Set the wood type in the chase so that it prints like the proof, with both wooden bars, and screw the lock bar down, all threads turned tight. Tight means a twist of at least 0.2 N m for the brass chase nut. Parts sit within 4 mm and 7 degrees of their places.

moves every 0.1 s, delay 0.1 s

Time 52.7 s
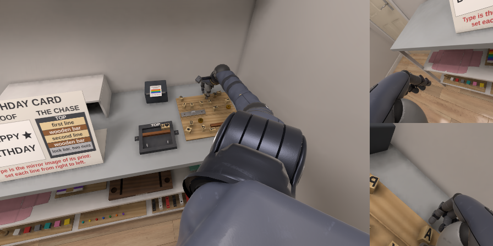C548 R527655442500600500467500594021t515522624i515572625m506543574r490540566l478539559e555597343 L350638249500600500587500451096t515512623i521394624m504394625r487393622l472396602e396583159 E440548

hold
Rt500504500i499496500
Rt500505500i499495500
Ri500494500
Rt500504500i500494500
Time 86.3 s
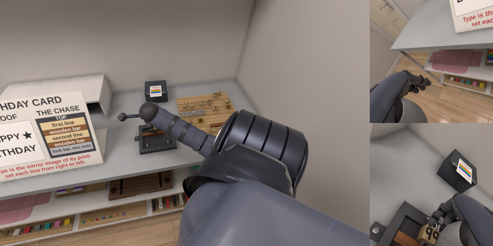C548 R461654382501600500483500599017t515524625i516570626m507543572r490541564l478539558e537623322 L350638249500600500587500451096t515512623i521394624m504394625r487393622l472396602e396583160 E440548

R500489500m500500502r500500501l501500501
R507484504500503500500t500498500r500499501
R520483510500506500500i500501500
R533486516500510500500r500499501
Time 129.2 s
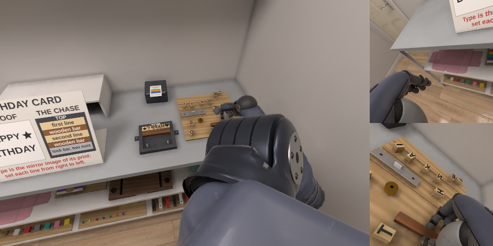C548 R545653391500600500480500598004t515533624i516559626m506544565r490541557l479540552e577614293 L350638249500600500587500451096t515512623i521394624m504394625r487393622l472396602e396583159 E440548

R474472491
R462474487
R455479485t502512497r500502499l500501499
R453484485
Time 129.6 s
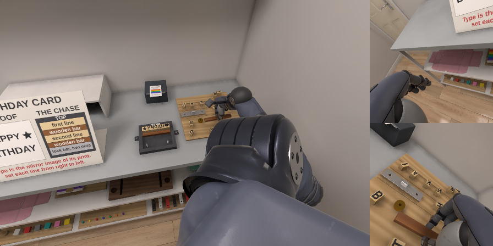C548 R532640387500600500480500598004t515533624i516559626m506545563r490542556l478541552e574615297 L350638249500600500587500451096t515512623i521394624m504394625r487393622l472396602e396583160 E440548

R452489485
R452492484
R451496483
R451499483
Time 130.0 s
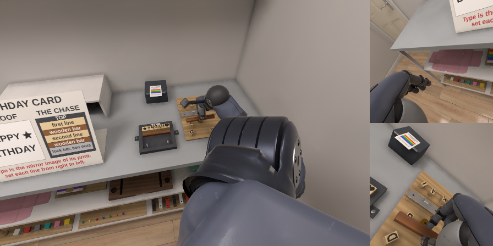C548 R514636381500600500480500598004t515533624i516559626m506545563r490543556l478541551e569618301 L351638249500600500587500451096t515512623i521394624m504394625r487393622l472396602e396583159 E440548

R451502484e476508516
R451506484
R452510484
R454514484
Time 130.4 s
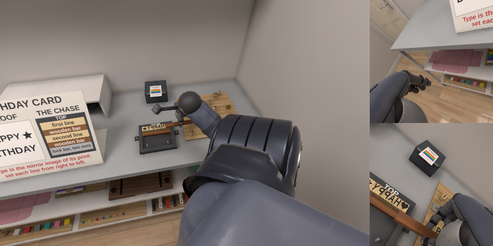C548 R492637373500600500480500598004t515533624i516559626m506545563r490543556l478541551e557623308 L350638249500600500587500451096t515512623i521394624m504394625r487393622l472396602e396583159 E440548

R457518485
R462521487
R473521491
R485520495
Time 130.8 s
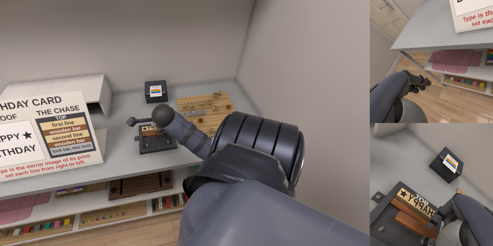C548 R471646366500600500480500598004t515533624i516559626m506545563r490543556l478541551e543628307 L351638249500600500587500451096t515512623i521394624m504394625r487393622l472396602e396583160 E440548

R494516497
R499512499
R501507500
hold
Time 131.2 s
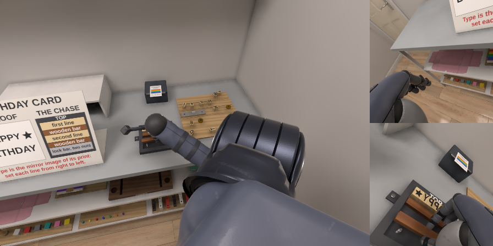C548 R468653365500600500480500598004t515533624i516559626m506545563r490543556l478541551e542629305 L351638249500600500587500451096t515512623i521394624m504394625r487393622l472396602e396583159 E440548

hold
hold
R501502500500501500500
R501504500500503500500
R501506500
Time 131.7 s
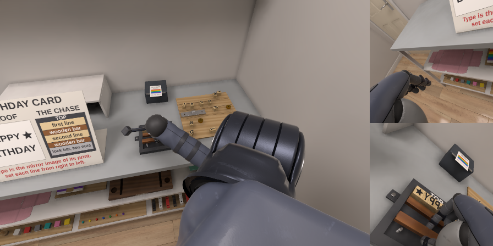C548 R469653365500600500481500598004t515533624i516559626m506545563r490543556l478541551e542629304 L351638249500600500587500451096t515512623i521394624m504394625r487393622l472396602e396583159 E440548

R500507500
R500506500
R500504500
hold
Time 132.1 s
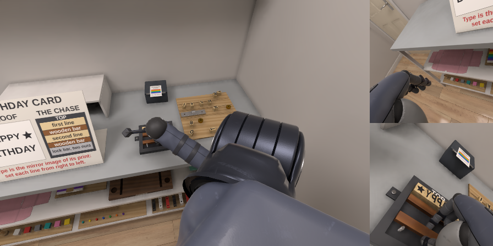C548 R469656365500600500483500599004t515533624i516559626m506545563r490543556l478541551e542629304 L351638249500600500587500451096t515512623i521394624m504394625r487393622l472396602e396583159 E440548

R500501500
R500501500
hold
hold
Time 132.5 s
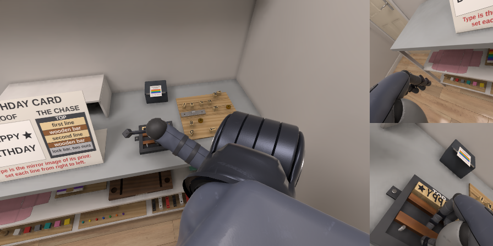C548 R469657365500600500483500599004t515533624i516559626m506545563r490543556l478541551e542629303 L351638249500600500587500451096t515512623i521394624m504394625r487393622l472396602e396583159 E440548

hold
Rt501506498i500494498
Rt501500500i500499500
Rt500499500i500501500
Rt500498500i500503500
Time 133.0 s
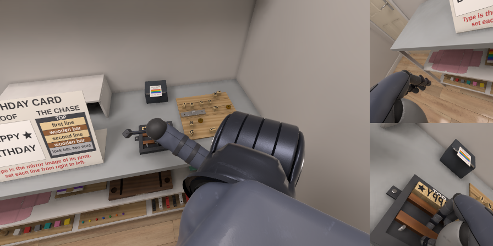C548 R469657365500600500483500599006t516532625i516560626m506545563r490543556l478541551e542629303 L351638249500600500587500451096t515512623i521394624m504394625r487393622l472396602e396583159 E440548

Rt500497500i500504500
Rt500494500i500507500m500500502r500499502l500499501
Rt499496500i499505500m500497504r500496504l501497503
Ri499503499m500499507r500499505l501498505
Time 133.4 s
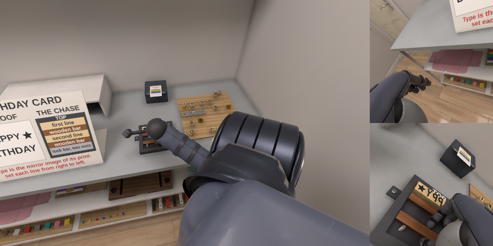C548 R469657365500600500483500599011t516528625i516564626m506545563r490543556l478541551e542629303 L351638249500600500587500451096t515512623i521394624m504394625r487393622l472396602e396583159 E440548

Rm500500504r500499503
Rt500501500m500500503r500501504
Rm500500502l500500502
Ri500499500m500500502r500501503
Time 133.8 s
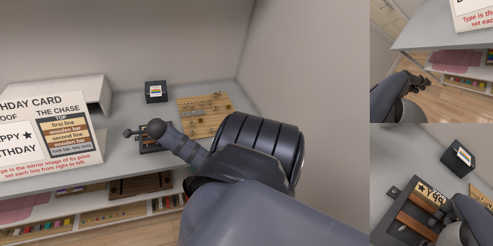C548 R469657365500600500483500599014t515527625i515568625m507543570r490541562l479539556e542629303 L351638249500600500587500451096t515512623i521394624m504394625r487393622l472396602e396583159 E440548

Rm500500502r500500502l500500502
Rm500500502
Rm500500502r500499501l501500502
R500496500t500495500i500505500m500500502r500499501
R500489500m500501502e500498506
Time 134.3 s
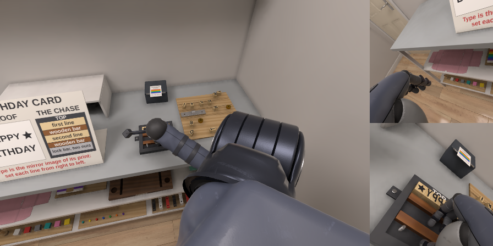C548 R469657365500600500483500599013t515527625i515567625m507543573r490541565l479539559e542629303 L351638249500600500587500451096t515512623i521394624m504394625r487393622l472396602e396583159 E440548

R502483501500497500500
R506481503500492499500r500500501
R511484506500484498500
R513490508500477498500
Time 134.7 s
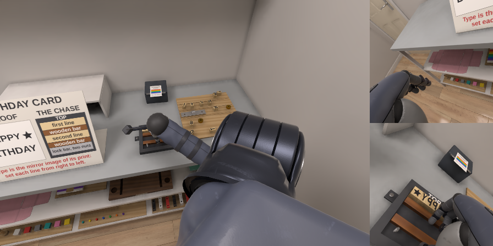C548 R471649366501600500474500597020t515522625i515572625m507544574r490540566l479539560e547626309 L351638249500600500587500451096t515512623i521394624m504394625r487393622l472396602e396583160 E440548

R514496508501473498500
R515497508502472498500
R514497508502472498500
R513498507502471498500
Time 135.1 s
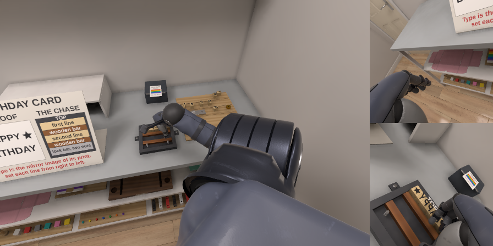C548 R477647370504600503437500578021t515522625i515572625m507544574r490540566l479539560e562616316 L350638249500600500587500451096t515512623i521394624m504394625r487393622l472396602e396583159 E440548

R512498507502471498500
R513498507502472499500
R513499507502472499500
R512499506502472499500
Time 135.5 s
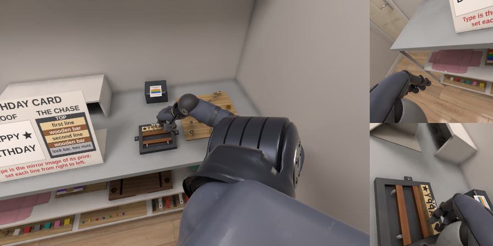C548 R482647373505599509410500543021t515522625i515572625m507544574r490540566l479539560e574602324 L351638249500600500587500451096t515512623i521394624m504394625r487393622l472396602e396583159 E440548

R512499506503472500500
R512499506503472500500
R512499506503471500500e503485511
R512499506503471500500e499491509
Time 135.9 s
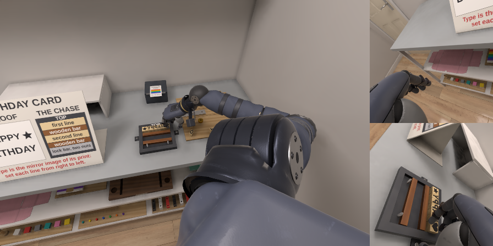C548 R488646376500599515400500501021t515522625i515572625m507544574r490540566l479539560e578592330 L351638249500600500587500451096t515512623i521394624m504394625r487393622l472396602e396583159 E440548

R512499506502471501500
R512499507502471501500
R513499507503472501500
R513499507503472501500
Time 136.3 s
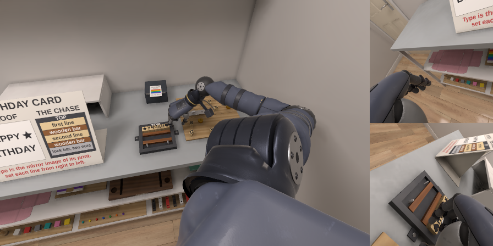C548 R493646379492598517409500458021t515522625i515572625m507544574r490540566l479539560e576590334 L350638249500600500587500451096t515512623i521394624m504394625r487393622l472396602e396583159 E440548

R513500507502471502500
R513500508502471502500
R513500508502471502500
R513500508502471502500
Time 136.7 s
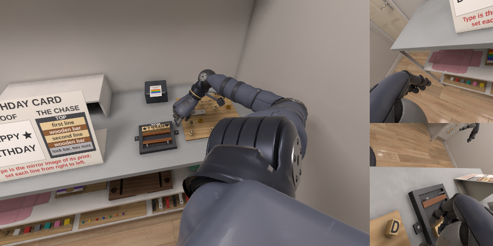C548 R498645383482597515436500423021t515522625i515572625m507544574r490540566l479539560e570587340 L350638249500600500587500451096t515512623i521394624m504394625r487393622l472396602e396583159 E440548

R514500509502472502500
R515501509502472502500
R515501510501472503500
R516501511500472503500
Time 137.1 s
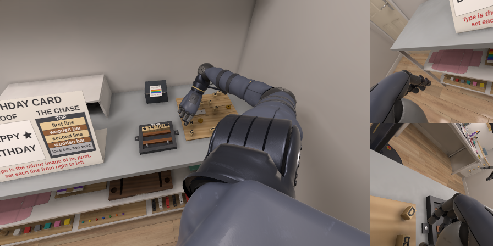C548 R504646386473596507475500403021t515522625i515572625m507544574r490540566l479539560e563583347 L351638249500600500587500451096t515512623i521394624m504394625r487393622l472396602e396583159 E440548

R514503509501476502500
R509505506501484501500
R505505503500492500500
hold
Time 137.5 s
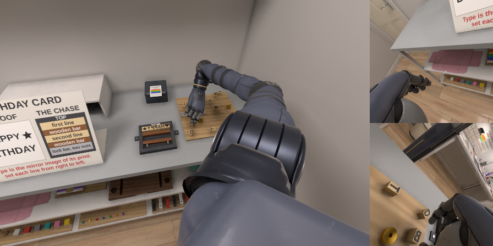C548 R509647389469595498505500400021t515522625i515572625m507544574r490540566l479539560e557583350 L351638249500600500587500451096t515512623i521394624m504394625r487393622l472396602e396583159 E440548

hold
R500500500
hold
R498503500
R495509500
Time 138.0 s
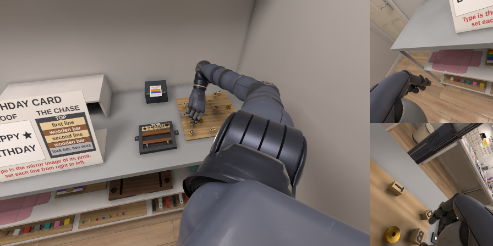C548 R509648390469595498506500400021t515522625i515572625m507544574r490540566l479539560e556584350 L351638249500600500587500451096t515512623i521394624m504394625r487393622l472396602e396583159 E440548

R495513499500501500500
R497513499
R499511500
R500508500
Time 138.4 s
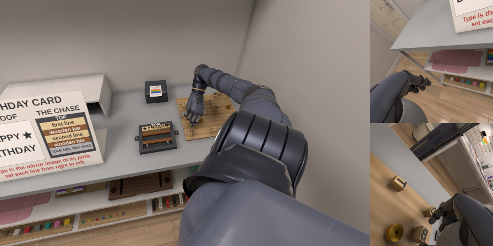C548 R508653390469595498505500400021t515522625i515572625m507544574r490540566l479539560e554587350 L351638249500600500587500451096t515512623i521394624m504394625r487393622l472396602e396583159 E440548

R500505500
hold
hold
hold
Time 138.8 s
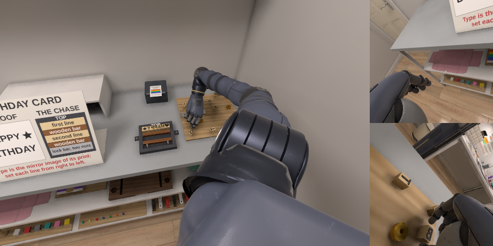C548 R508655390469595498506500400021t515522625i515572625m507544574r490540566l479539560e553588350 L351638249500600500587500451096t515512623i521394624m504394625r487393622l472396602e396583159 E440548

Rt500506500i500495500
hold
Rt500506500i500495500
Rt500505500i500495500
Rt500505500i500495500
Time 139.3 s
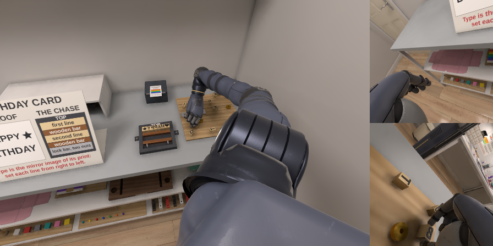C548 R508655390469595498506500400012t515528625i515567626m507544574r490540566l479539560e553588350 L351638249500600500587500451096t515512623i521394624m504394625r487393622l472396602e396583159 E440548

Rt500502499i500497499
Rt501506498i501493498m500500498r500500498l500500499
Rt501511497i501490497m500500497r500500497l500500497
Rt501512497i501490497m500500497r500500497l501500497
Rt501512497i502489497m500500497r500500497
Rm500500497r500500497l501501497
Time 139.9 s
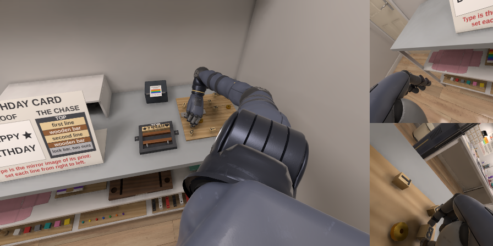C548 R508655390469595498506500400010t515530624i515565625m507544571r490540563l479539557e553588350 L351638249500600500587500451096t515512623i521394624m504394625r487393622l472396602e396583159 E440548

Rm500500497r500500497
Ri501489497m500500497r500500497l500500498
R500496499m500500497r500500497l500500498
R500489499
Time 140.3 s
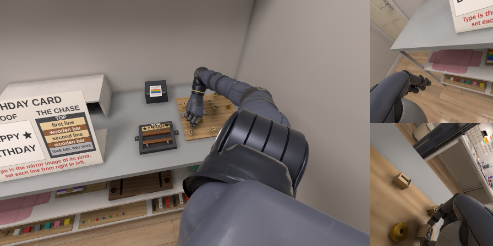C548 R508655390469595498506500400010t515530624i516565625m507544568r490540560l479540554e553588350 L351638249500600500587500451096t515512623i521394624m504394625r487393622l472396602e396583159 E440548

R499483499500503500500m500500497r500501498l500501498
R496481497500508500500e515486499
R493484495500516500500
R491490493500525500500m500501498r499501499l500501499
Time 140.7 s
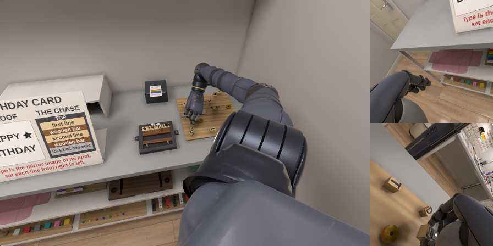C548 R506647389469595501496500400010t515530624i515565625m507544564r491541557l479540552e560583349 L351638249500600500587500451096t515512623i521394624m504394625r487393622l472396602e396583159 E440548

R490495492500529500500
R489498492500530501500
R489498493500531501500r500501499
R490498493499531500500
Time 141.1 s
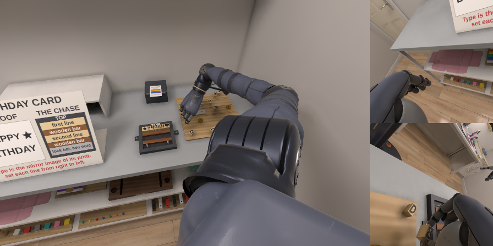C548 R502645386473595515454500411010t515530624i515565625m507545562r490542556l478541551e571585341 L350638249500600500587500451096t515512623i521394624m504394625r487393622l472396602e396583159 E440548

R491498494500531500500
R491498494500531501500
R490498493500530501500
R490499494500530500500
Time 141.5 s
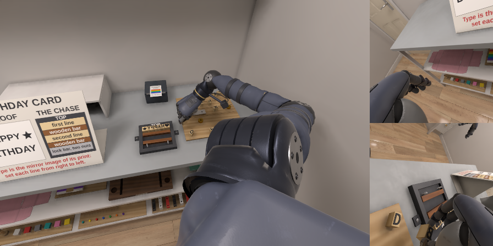C548 R498645384482595525418500443010t515530624i515565625m507545562r490542556l478541551e578590331 L350638249500600500587500451096t515512623i521394624m504394625r487393622l472396602e396583159 E440548

R490500494500531500500
R490500494500531500500
R490500494500531500500
R490500494500531500500
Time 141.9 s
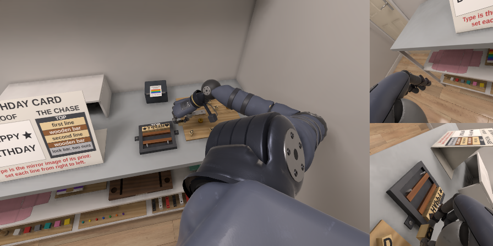C548 R494644381496595531401501487010t515530624i515565625m507545562r490542556l478541551e582592325 L351638249500600500587500451096t515512623i521394624m504394625r487393622l472396602e396583159 E440548

R490499495500530500500
R490499495500531500500
R490500496500531500500
R490500496501531500500e471538486
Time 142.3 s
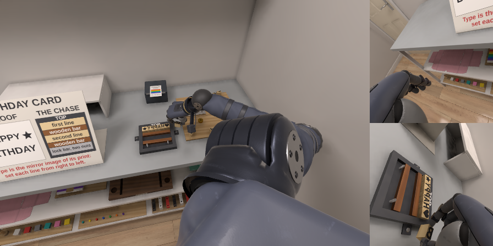C548 R490644379510595529406500533010t515530624i515565625m507545562r490542556l478541551e576603320 L350638249500600500587500451096t515512623i521394624m504394625r487393622l472396602e396583159 E440548

R489500496501531500500
R489500496500531500500
R489500496500531499500
R489501495500531499500
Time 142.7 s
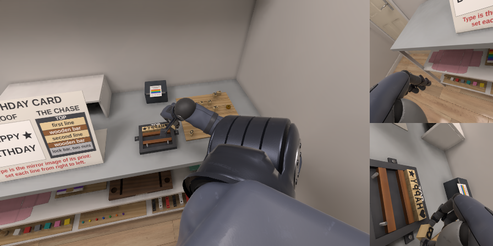C548 R486644377521595522427500569010t515530624i515565625m507545562r490542556l478541551e565615316 L350638249500600500587500451096t515512623i521394624m504394625r487393622l472396602e396583160 E440548

R489502495500531499500
R489502495500531499500
R490504496500525499500
R494508497500514499500
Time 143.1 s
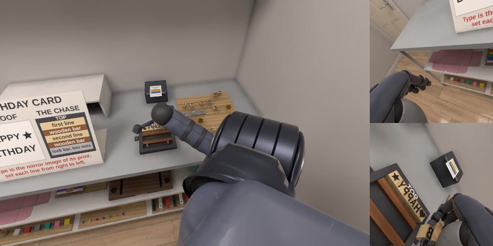C548 R481645374529595509472500596010t515530624i515565625m507545562r490542556l478541551e541626313 L351638249500600500587500451096t515512623i521394624m504394625r487393622l472396602e396583159 E440548

R498508499500505500500
R500504500500501500500
hold
hold
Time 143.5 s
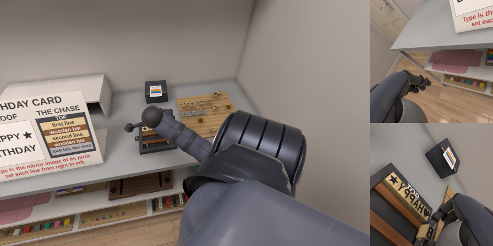C548 R480647373530595506480500598010t515530624i515565625m507545562r490542556l478541551e539627313 L350638249500600500587500451096t515512623i521394624m504394625r487393622l472396602e396583159 E440548

hold
R500501499
R501503498500499500500
R501506498
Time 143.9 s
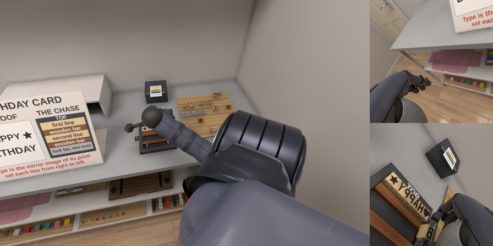C548 R480648373530595506480500598010t515530624i515565625m507545562r490542556l478541551e539627313 L351638249500600500587500451096t515512623i521394624m504394625r487393622l472396602e396583159 E440548

R501509499
R500511500
R500511500
R501509500
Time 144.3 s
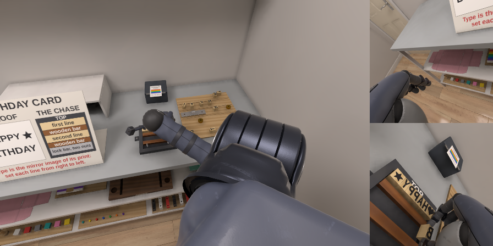C548 R480651373530595507479500598010t515530624i515565625m507545562r490542556l478541551e540627311 L351638249500600500587500451096t515512623i521394624m504394625r487393622l472396602e396583160 E440548

R501506500
R501503500
R501502500
R501501500
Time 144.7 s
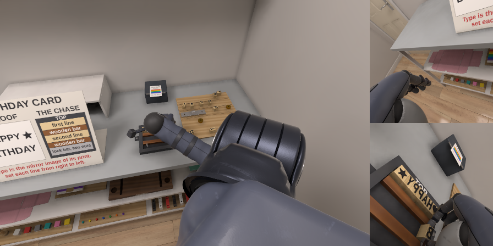C548 R481654373530595507479500598010t515530624i515565625m507545562r490542556l478541551e541628310 L351638249500600500587500451096t515512623i521394624m504394625r487393622l472396602e396583160 E440548

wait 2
Rt500509498i501491498
Rt500503499i500497499
Rt500499500i500501500
Rt500498500i500502500
Rt500497500i500503500
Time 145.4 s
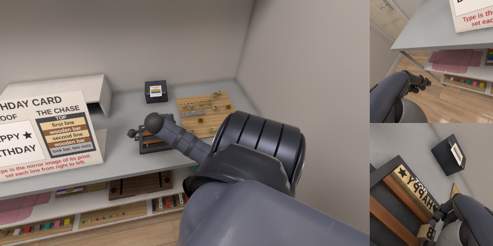C548 R481654373530595507479500598013t515528624i515567625m507545562r490542556l478541551e541628310 L351638249500600500587500451096t515512623i521394624m504394625r487393622l472396602e396583160 E440548

hold
Rt501497500
Ri501502500
hold
Rt501498500
hold
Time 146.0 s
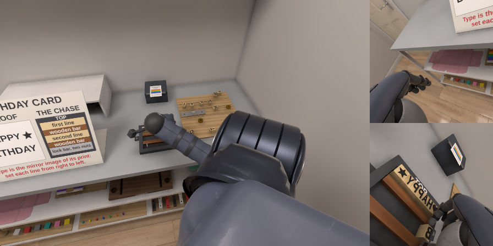C548 R481654373530595507479500598017t515525624i516570625m507545562r490542556l478541551e541628310 L351638249500600500587500451096t515512623i521394624m504394625r487393622l472396602e396583160 E440548

Ri500501500
hold
R500499500t500496500i499504500m500499503r500499502l500499501
R500494500t500495501i499505501m500499507r500497503l500498505
R502487502500500501500t500497500i499502500m499499508r500499506l500499504
R510483507499500504500t500499500i500499500m499500506r500499504l500499503
R521482513498500509500t500501500m500500505l500500502
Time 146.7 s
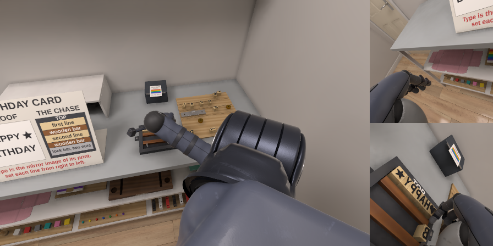C548 R482650374529596506479500598023t515521624i515573625m506543570r490540561l478540555e543627311 L351638249500600500587500451096t515512623i521394624m504394625r487393622l472396602e396583159 E440548

R531487520497501514500m500500502r500500502
R536492524497502517500t500501500m500500502r500500502l501500502
R532496521497501515500r500500502e526494491
R523500515498501510500r500500502l501500502
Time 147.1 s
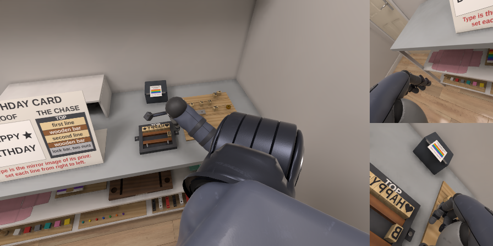C548 R494646382508600501481500598022t515521625i515572625m506543573r490540563l478539557e554624308 L350638249500600500587500451096t515512623i521394624m504394625r487393622l472396602e396583159 E440548

R514504509500501505500r500500502l500500502
R507506504500500503500r500500502
hold
hold
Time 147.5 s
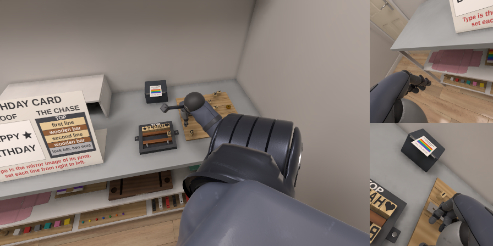C548 R499647386500600500481500598021t515522624i515572625m506543574r490540566l478539559e557624306 L351638249500600500587500451096t515512623i521394624m504394625r487393622l472396602e396583159 E440548

hold
R500498506500502500500
R499497514500504500500
R499496523500506500500
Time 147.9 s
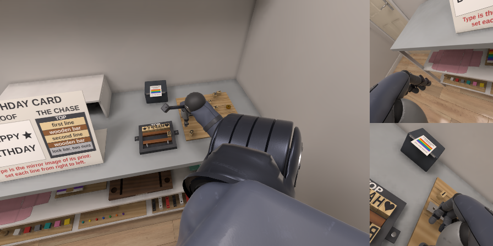C548 R499647388500600500483500599021t515522624i515572625m506543574r490540566l478539559e555624308 L350638249500600500587500451096t515512623i521394624m504394625r487393622l472396602e396583160 E440548

R499495530500509500500
R499496539500513500500
R499497545500516499500
R499499545501516499500
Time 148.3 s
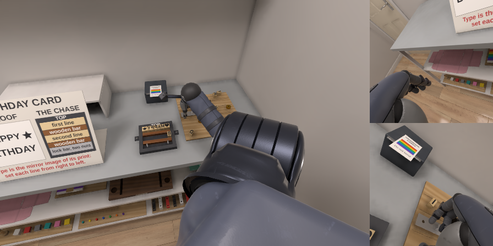C548 R499645403500600499499501600021t515522624i515572625m506543574r490540566l478539559e545622320 L350638249500600500587500451096t515512623i521394624m504394625r487393622l472396602e396583160 E440548

R499500541501514500500
R499502532501510500500
R500502524501507500500
R500504514501504500500
